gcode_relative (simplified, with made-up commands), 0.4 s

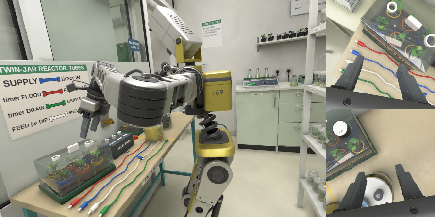R 307 -446 242, 38 -19 -91, -46 -89 0, 49. L 383 316 234, 42 5 -91, 9 -100 -1, 56. Base. Camera -1 820 408, 22 -95 -21, -97 -20 -10

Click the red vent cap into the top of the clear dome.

T2 G91 G1 X40.8 Y-81.5 Z-21.2 A-0.1 B-0.4 C-15.2 S53.4
